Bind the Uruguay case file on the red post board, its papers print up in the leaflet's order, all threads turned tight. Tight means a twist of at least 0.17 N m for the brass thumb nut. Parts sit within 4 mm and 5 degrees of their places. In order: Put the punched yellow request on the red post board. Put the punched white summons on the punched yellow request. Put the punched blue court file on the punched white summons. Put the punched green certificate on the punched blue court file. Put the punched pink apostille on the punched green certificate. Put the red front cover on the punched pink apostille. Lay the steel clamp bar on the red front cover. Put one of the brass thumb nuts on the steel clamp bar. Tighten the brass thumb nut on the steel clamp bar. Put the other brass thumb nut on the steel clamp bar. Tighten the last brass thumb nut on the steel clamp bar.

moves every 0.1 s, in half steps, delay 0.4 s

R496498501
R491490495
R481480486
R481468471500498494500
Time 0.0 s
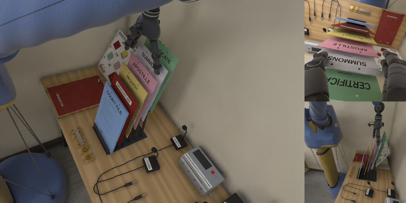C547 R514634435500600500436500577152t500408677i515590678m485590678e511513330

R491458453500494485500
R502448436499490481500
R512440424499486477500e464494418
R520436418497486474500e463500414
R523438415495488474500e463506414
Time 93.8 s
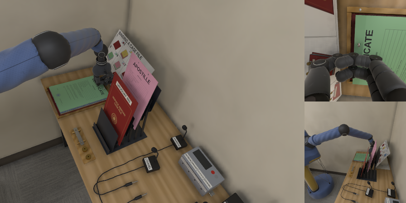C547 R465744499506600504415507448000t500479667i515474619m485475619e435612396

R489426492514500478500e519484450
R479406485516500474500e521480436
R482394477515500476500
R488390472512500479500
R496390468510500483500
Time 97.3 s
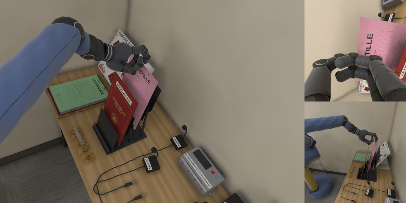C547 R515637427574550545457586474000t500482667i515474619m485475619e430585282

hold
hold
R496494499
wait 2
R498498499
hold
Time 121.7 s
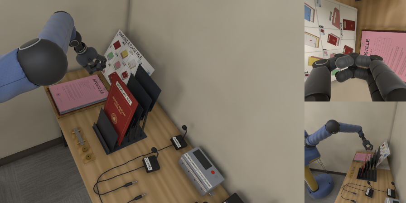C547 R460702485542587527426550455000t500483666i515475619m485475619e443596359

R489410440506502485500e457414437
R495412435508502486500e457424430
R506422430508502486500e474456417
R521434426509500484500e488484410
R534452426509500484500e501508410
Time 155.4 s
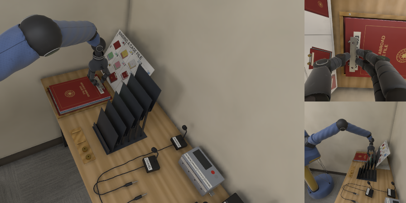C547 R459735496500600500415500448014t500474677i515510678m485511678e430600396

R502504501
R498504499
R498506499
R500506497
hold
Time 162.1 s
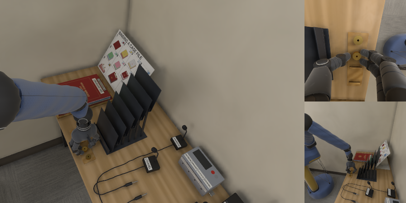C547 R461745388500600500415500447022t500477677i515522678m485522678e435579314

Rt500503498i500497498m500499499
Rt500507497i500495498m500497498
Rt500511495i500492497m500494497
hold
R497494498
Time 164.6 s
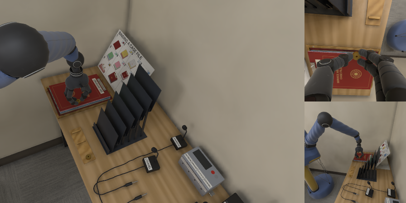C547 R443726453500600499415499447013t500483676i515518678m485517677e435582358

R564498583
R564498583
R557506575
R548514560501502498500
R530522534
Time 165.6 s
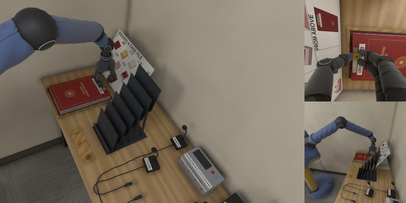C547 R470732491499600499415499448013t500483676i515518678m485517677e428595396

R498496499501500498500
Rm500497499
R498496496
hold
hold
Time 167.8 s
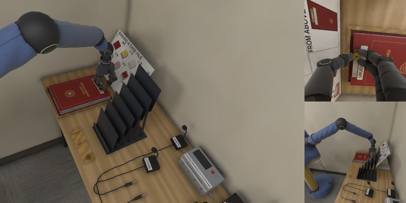C547 R470736491500600500423500436012t500483676i515518678m485517677e427596397

R500500493501390498500
R499498492501390498500
R500498493503390500500
R502498494502390501500t500511496m500504502
R504496495502390501500
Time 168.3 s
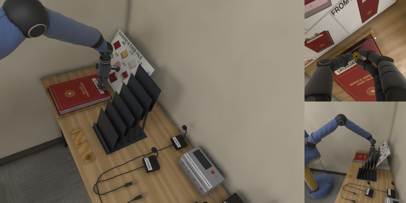C547 R468737491500600500510500401012t500482676i515519678m485513676e417588404

R500498493502388501500t500511496m500499500
R502496494503390500500
R501496496501394498500
R499496494500400500500i500493497e483514527
R501496496502432501500
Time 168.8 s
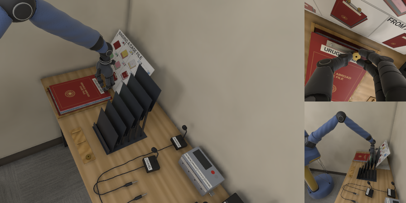C547 R468737490500600500589500455012t500482677i515518678m485515677e406583413

R502496497502474501500i500489496
R500496500500532500500
R499496502498582499500i500488496m500502501
R500496503498610499500
R502496501498618499500
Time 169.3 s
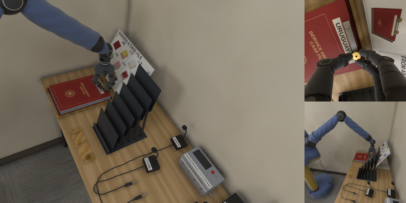C547 R468737490500600500598500522012t500482677i515519678m485513676e400583418

R502496501500616497500
R502496501500618497500
R502496501498618499500
R503496500498618499500m500499500
R501496498498616499500
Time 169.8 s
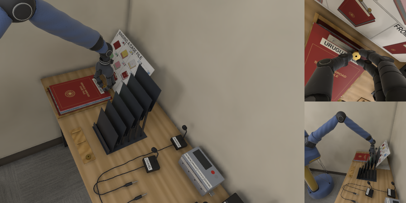C547 R468737490500600500577500436012t500482677i515519678m485514677e410585409

R502496497498618499500e552550473
R502496497498618499500
R501496496498618499500
R499496494498616499500
R499496494498614499500
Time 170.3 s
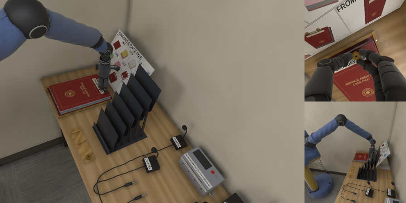C547 R469737491500600500480500402012t500482677i515519678m485514677e423592400

R497496493498610499500
R497496493498612499500
R496494495497612500500
R496494495499608502500
R496496495500608500500
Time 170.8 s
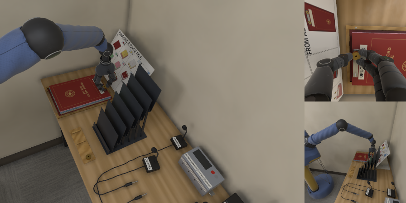C547 R469737491500600501405500469012t500481677i515518678m485514677e433602392

R495494496498608499500
R494494498497606500500
R494494498499602502500
R494494498500602500500
R494494498500602500500
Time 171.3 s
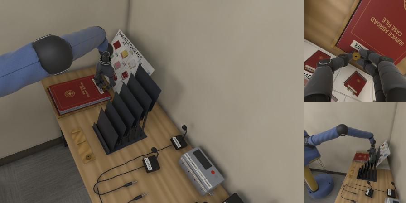C547 R470737490500600500423500564013t500481677i515519678m485514677e439612388

R494494501500602500500
R494494501500600500500
R494494501500602500500e507532507
R496494502500602500500
R496494505500602500500
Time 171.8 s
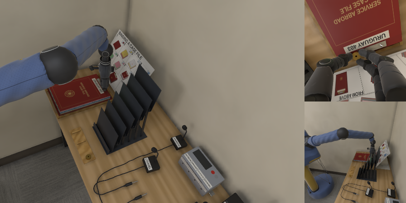C547 R469737489500600500506500600013t500481677i515519678m485514677e443619386

R496494505500596500500t500512495i500490497m500501500
R498494503500560500500
R498494503500522500500
hold
hold
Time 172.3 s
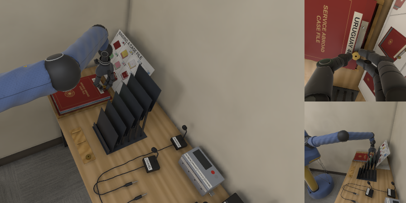C547 R468737489500600500578500562013t500481677i515518678m485514677e445624385

Rt500509497i500493498
Rt500503499i500498499
Rt500499500i500501500m500501500
Rt500498500i500502500m500502500
R499494502t500497500i500503500m500504500
Rt500497499i500505500m500505500
Rt500496499m500507500
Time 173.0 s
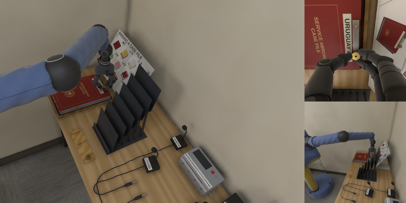C547 R468737489500600499588501547015t500480677i515518678m485515677e445625385

Ri500503500
Rt500499500
Rm500502501
R497494498
R497488498e493492510
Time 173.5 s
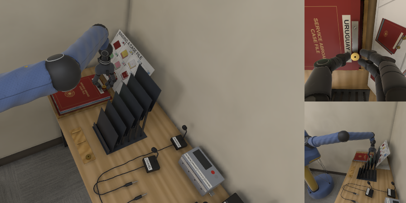C547 R468737490500600500588500548024t500475677i515523678m485520677e445625386

R497484498501494498500e491482509
R500480497501458498500
R500480497502422501500
R500486497500404500500
R498492496500398500500
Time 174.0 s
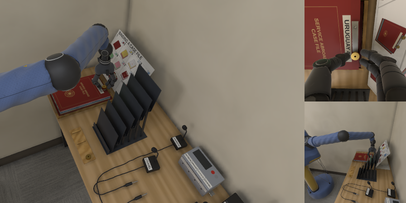C547 R468736490500600500587500549028t500474677i515524678m485524678e444622385

R497494498500400500500
R498496496502398501500
R500496497502398501500
R500496497500398500500
R498496499501396498500e482480522
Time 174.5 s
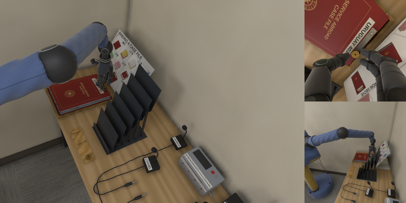C547 R469733490500600500522500598028t500474677i515524678m485524678e441615386

R498496499503394500500
R500496497502394501500
R498496499500394500500
R498496499501392498500
R498496499503398500500
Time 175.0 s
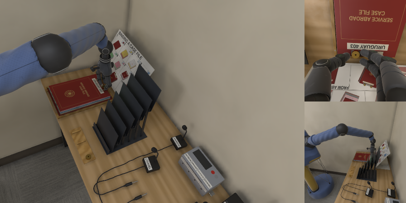C547 R469734490500600500440500580028t500474677i515524678m485524678e438609388

R497496498502408501500
R498496496500414500500e481490523
R498496499502406501500
R498498499502394501500
R496496499503386500500
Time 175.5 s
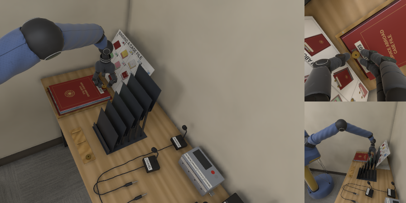C547 R469734490500600500401500489028t500474677i515524678m485524678e431598393

R496494499503386500500
R497494498503384500500
R498496496502386501500
R498498496502384501500
R497496498502384501500
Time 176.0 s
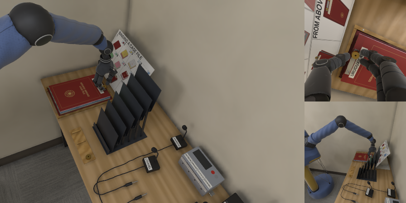C547 R469734490500600500454500411028t500474677i515524678m485524678e422590399

R498496496503386500500
R498496496503386500500
R496498495502386501500
R498500496502386501500
R498504496502390501500
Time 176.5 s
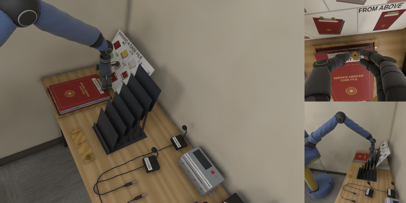C547 R469734490500600499556499417028t500474677i515524678m485524678e410583409

R498508496502398501500e490520527
R498510496502420501500e509522511
R500510497502460501500e522524501
R498506499e520522500
R498500499
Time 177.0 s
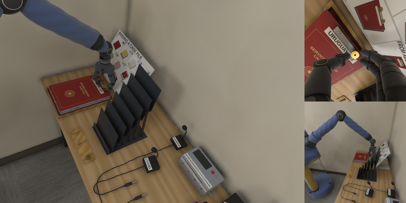C547 R468735490500600500600500506028t500474677i515524678m485524678e399582418

hold
hold
hold
hold
R498496499t500508500i500493500m500494500
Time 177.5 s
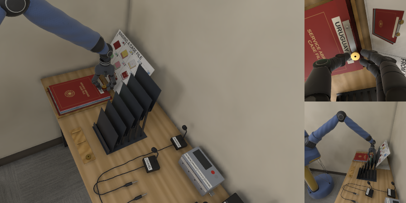C547 R468737490500600500597500523028t500474677i515524678m485524678e401583417

R496494499t500511500i500490500e516514499
Rt500506500i500495500m500494500
R498494499500506500500t500499499i500495500m500494499
R500496500500536500500t500505498i500497499m500497499e531520485
R497496500498570499500t500512495i500493497m500495497
R498496499498592499500t500518493i500491496m500491496
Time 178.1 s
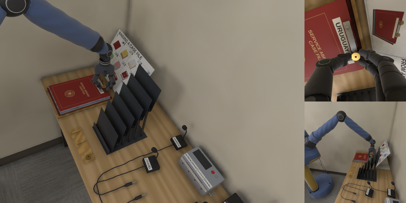C547 R468737490500600500597500523017t500480678i515518679m485519678e402583416

R499496502498604499500t500517494i500490496
R500494500498612499500t500516494
R500494500500616497500
R504496505501618496500t500517493i500485495m500495498e554542470
R512496511501622496500
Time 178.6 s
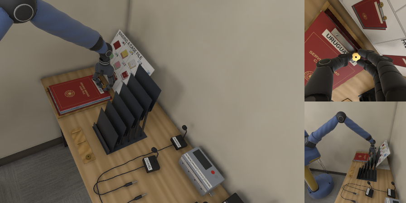C547 R468737491500600500592500460011t500482676i515516678m485515677e411585409

R521496512501622496500t500513494i500485495m500500501
R517498507500620497500t500511496
R514496498498614496500t500510496i500484495
R505496494500600497500i500485495
R500496493500590497500t500510496m500502500e522532494
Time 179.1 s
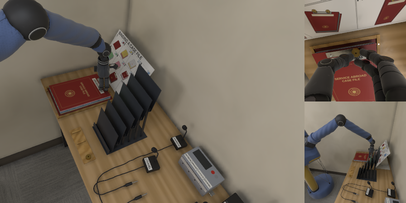C547 R466737490499600500521500402007t500485676i515522680m485507674e421591401

R500496493498592499500i500486495
R499496492498602499500t500509497i500488496m500502501
R499496492500608500500
R497496490499610502500t500510496i500489496
R496496492497610500500i500490497
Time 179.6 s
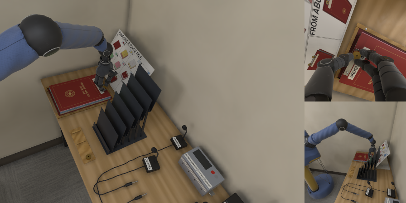C547 R469737491500600500427500432008t500484676i515521680m485508675e431600395

R495496494497608500500t500509496
R494496495497606500500i500491497
R494496495498606499500m500502500
R492496497498606499500
R491496499500604500500
